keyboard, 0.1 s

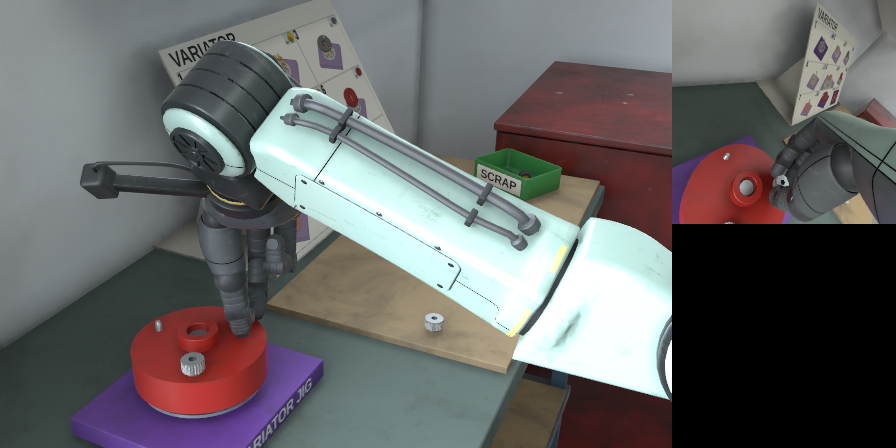R -87 385 621, -1 100 0, 3 0 100, 10, tips 19 42 149, 31 71 150, 8 72 150, -13 50 69. Camera 1278, 0 43 90, 100 0 0

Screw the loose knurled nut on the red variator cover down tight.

> a1 r1 e6 x10 thumb -1 -10 4 index 0 4 2 middle 0 5 3
